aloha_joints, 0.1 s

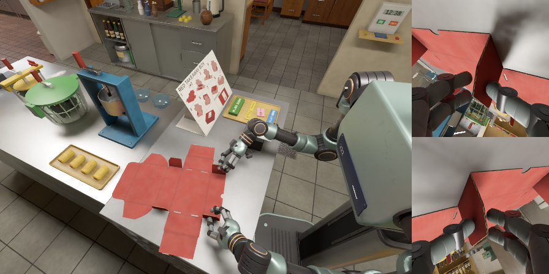R joints -9 4 119 42 -70 -104, 484 -111 55, 55 60 -59, -42 80 43, 13, tips 0 -15 145, 12 15 147, -12 15 147. L joints -10 2 120 39 -70 -103, 482 109 56, 57 -58 -59, 39 82 -43, 15, tips 0 15 145, 12 -17 146, -12 -17 146. Torso joints 737. Base. Camera 451 344 796, 14 -63 -76, -98 -20 -1
[-0.182, 0.032, 2.099, 0.681, -1.219, -1.793, 0.12, 0.000, 0.015, 0.145, 0.012, -0.017, 0.146, -0.012, -0.017, 0.146, -0.160, 0.067, 2.076, 0.729, -1.229, -1.809, 0.10, 0.000, -0.015, 0.145, 0.012, 0.015, 0.147, -0.012, 0.015, 0.147, 0.737, 0.000, 0.000, 0.000]

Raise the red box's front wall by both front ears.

[-0.228, 0.024, 2.106, 0.690, -1.127, -1.869, 0.06, 0.000, 0.010, 0.145, 0.012, -0.013, 0.146, -0.012, -0.013, 0.146, -0.207, 0.062, 2.083, 0.738, -1.136, -1.885, 0.04, 0.000, -0.010, 0.145, 0.012, 0.010, 0.147, -0.012, 0.010, 0.147, 0.737, 0.000, 0.000, 0.000]
